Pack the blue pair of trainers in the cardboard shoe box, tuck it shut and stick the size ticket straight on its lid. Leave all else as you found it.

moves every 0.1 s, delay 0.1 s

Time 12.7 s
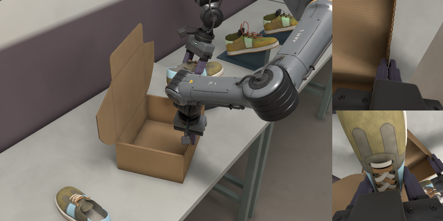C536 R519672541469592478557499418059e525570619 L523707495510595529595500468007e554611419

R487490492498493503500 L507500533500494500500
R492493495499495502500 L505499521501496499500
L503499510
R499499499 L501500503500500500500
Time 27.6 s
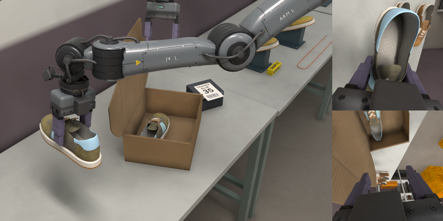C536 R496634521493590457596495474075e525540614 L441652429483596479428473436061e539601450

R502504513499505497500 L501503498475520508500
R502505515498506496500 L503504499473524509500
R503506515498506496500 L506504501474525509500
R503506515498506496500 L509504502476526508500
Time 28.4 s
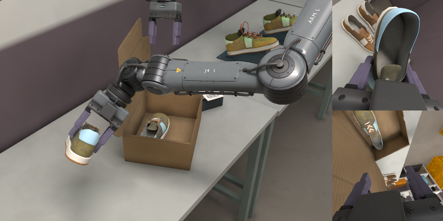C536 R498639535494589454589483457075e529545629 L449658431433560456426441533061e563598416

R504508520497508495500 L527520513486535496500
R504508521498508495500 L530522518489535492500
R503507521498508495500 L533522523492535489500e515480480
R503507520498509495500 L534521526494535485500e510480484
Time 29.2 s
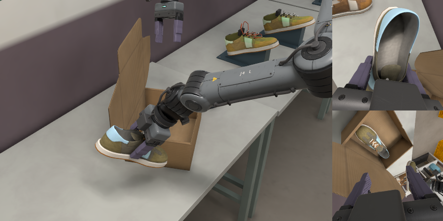C536 R502646553496586449571467438075e538552647 L480677452446583515484473595061e572583402

R504507520498508495500 L534514530495530477500
R503507520498509495500 L530511534494530477500
R503508520498509495500 L527509537493530478500
R504507520497509495500 L524505540492532480500
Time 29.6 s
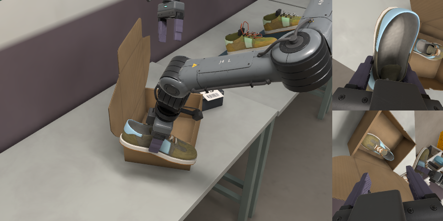C536 R503650561495584447560459431075e544555654 L495683466486596523522480596061e559586410

R504507521497509495500e514503515 L521503543493534483500
R505508522497509494500 L516501547495535491500
R504508522497510494500 L513499549498537498500e469502538
R505509521497510494500 L511498550500538501500e473500536
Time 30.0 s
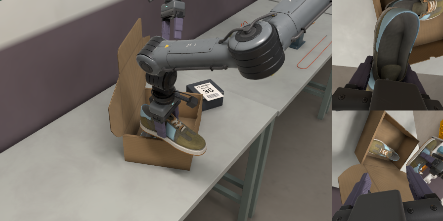C536 R505653571495582443545451425075e550557660 L503685486511598515566481573062e543588428

R504508521497510495500 L510497550501538502500e476500536
R504508522497510495500 L510497549501538502500
R505508521497510495500 L511499548500538501500
R504507520497510495500 L512502546498537500500e477493552
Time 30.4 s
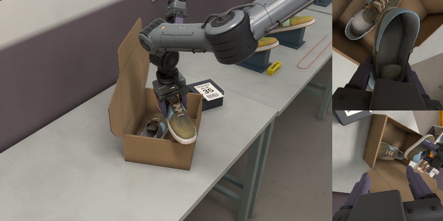C536 R507657580492580441529445422075e558559666 L508684507516598508596482524062e533588445

R504507520497509495500 L512505543498535500500e479490555
R503506516498507496500 L509505533498528499500
R502505510499505498500 L507503521497518499500
R501502504499503499500 L503501509498509500500
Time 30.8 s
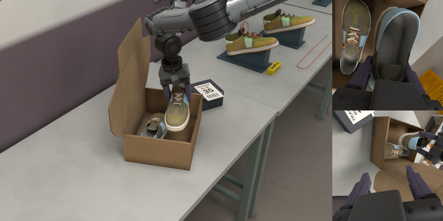C536 R509659587490579439517441421075e563561670 L512687522519598497597481483062e527586465

hold
hold
R499500499
L500500500
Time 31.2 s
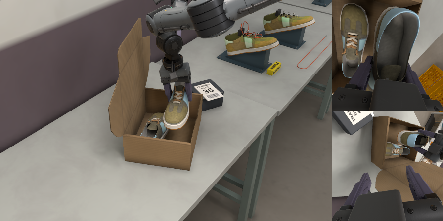C536 R509659587490578439516441421075e564561670 L512687523518598496596481480062e527586466

L500508500
L500520500
L501536500
L500548500
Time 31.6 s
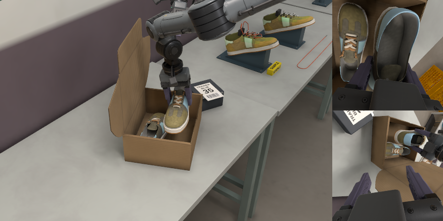C536 R509659587490578439516441421075e564561670 L513696523519598496596481480062e529590470

L500554500
L500553500
L500543500
L500529501
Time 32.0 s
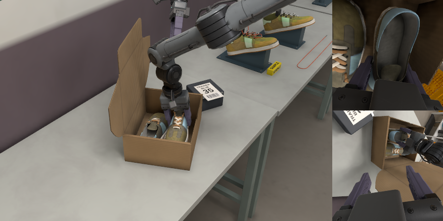C536 R509659587490578439516441421075e564561670 L513718523519598497596481480062e536602483

L499516500
L499507500
R500500500
hold
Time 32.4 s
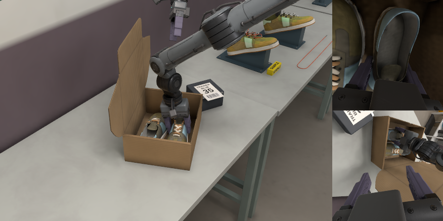C536 R509659587490578439516441421075e564561670 L513723523518598496596481480062e538604487

hold
hold
L499500500500500500514
hold
hold
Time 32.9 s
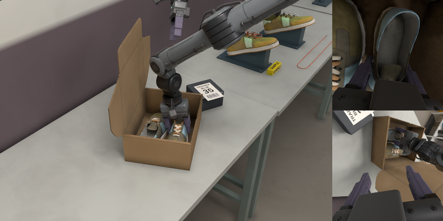C536 R509659587490578439516441421075e564561670 L513723523518598496596481481067e538604488

hold
hold
hold
R497499500500501500500 L500496500
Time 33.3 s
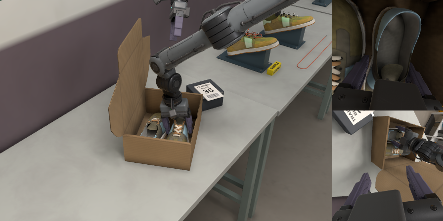C536 R509659587490578439516441421075e564561670 L513723523518598496596481480076e538604488

R493498501499503499500 L500489500
R484495503498507498500 L500476499
R472492505497511496500 L501459499e480478468
R465491507496513495500 L497449496501500500500
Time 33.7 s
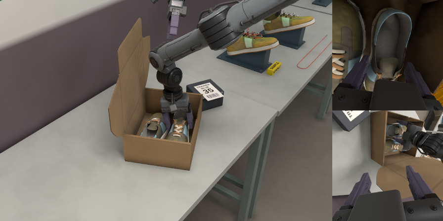C536 R502657589486577438506438422075e563561669 L513712523518598496596482480076e533598478

R463491507496514495500 L491447489503500500500
R467493507497514496500 L487451479507500500500
R471496504498511496500 L480458468510499501500
R476500502498509497500e488500492 L475463460511499501500
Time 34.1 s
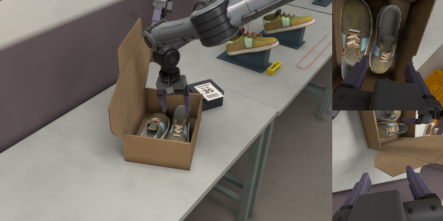C536 R487654592480575438486435426075e559562667 L507691514516598506597485479076e529587455

R478502501499509497500e489501492 L474465458511500502500
R481504499500508497500 L475466459510500502500
R484508494500507497500 L476466458509500503500
R485510491500506497500 L476465457508501503500
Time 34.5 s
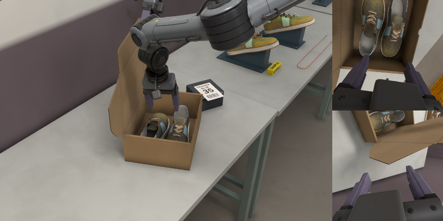C536 R478656591476576439474435429075e554564662 L496675495512597521597492478076e534577434

R487511489501506496500 L477465457507501502500e512477470
R487512489501506496500 L475464458506501502500e510475476
R484511488501506497500 L474463459505501502500
R489509489501506496500 L471464462504501502500
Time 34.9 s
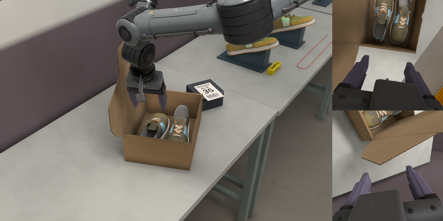C536 R472661586475578442464437431075e547567656 L485659477509595530597498476076e539567422

R499506490501506495500 L466466467504501502500
R506505494501507495500 L461474477503500501500
R507503497501507495500 L459488488502499500500
R506500499500507494500 L461502499500498500500
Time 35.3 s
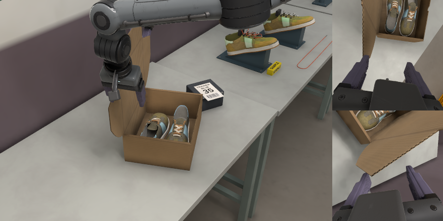C536 R473664582475580446453441434075e546569654 L469648466508594535597501475076e533561429

R507499500500507493500 L468515507499496499500
R507499501501507493500 L481526512499496499500
R503499502501506495500 L495536514
R497499502500505496500 L502536512
